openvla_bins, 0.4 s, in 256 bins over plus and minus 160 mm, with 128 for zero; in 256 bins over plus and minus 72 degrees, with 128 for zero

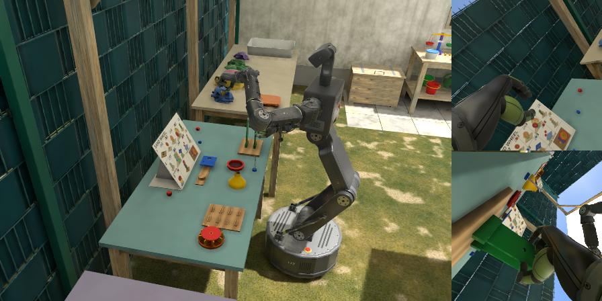R 186 -122 2435, -98 -13 16, -20 51 -84, 28, tips 16 18 107, 17 77 108, 6 45 63, -10 42 56, -22 42 51. L -11 -352 2134, -41 62 67, 62 73 -29, 27, tips 15 -26 124, 24 -68 126, 6 -68 125, -9 -40 66, -21 -39 60. Base. Camera 1282, 2 -85 -52

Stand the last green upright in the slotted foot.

128 128 127 128 128 128 83 126 113 133 126 143 133 128 128 128 128 128 128 128 128 128 128 128 128 128 128 128 72 128 128 128 128 128 128 128 128 128 128 128 128 128 128 128 128 128 128
